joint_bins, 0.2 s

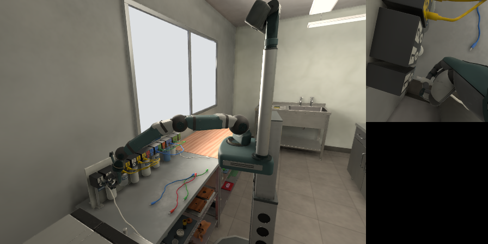R joints -28 79 42 37 154, 754 371 174, 59 61 -53, -22 -51 -83, 1, tips 18 36 106, 18 58 107, 7 45 63. Torso joints 794. Base. Camera -1 1002 768, 36 -90 -25, -93 -37 -4

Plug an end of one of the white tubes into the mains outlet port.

128 130 124 128 125 0 128 128 128 128 128 128 128 128 128 128 128 128 128
